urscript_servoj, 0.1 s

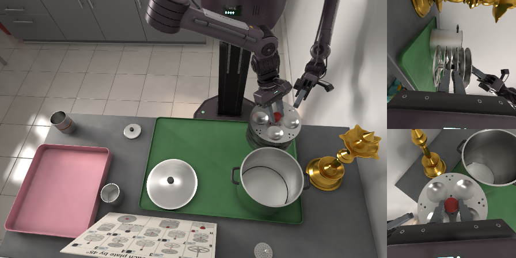R joints 109 -2 -114 109 -50 -19 -21, 407 143 225, 40 33 -86, 64 -77 0, 30. L joints -64 29 6 112 -3 45 105, 285 251 131, 90 -44 0, 0 0 100, 8. Torso joints 819. Base. Camera 890 -46 996, -47 -11 -88, -10 99 -7
servoj([1.9051, -0.0410, -1.9903, 1.9003, -0.8713, -0.3331, -0.3582]) # right
rq_move(185) # right
servoj([-1.1185, 0.5062, 0.0971, 1.9535, -0.0508, 0.7889, 1.8337]) # left
rq_move(236) # left
set_torso([0.819])
set_base([0.000, 0.000, 0.0000])

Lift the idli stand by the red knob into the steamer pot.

servoj([1.9969, 0.0021, -1.9002, 1.9434, -0.9376, -0.2479, -0.3221]) # right
rq_move(252) # right
servoj([-1.1167, 0.5060, 0.0956, 1.9509, -0.0510, 0.7897, 1.8327]) # left
rq_move(234) # left
set_base([0.000, 0.000, 0.0002])
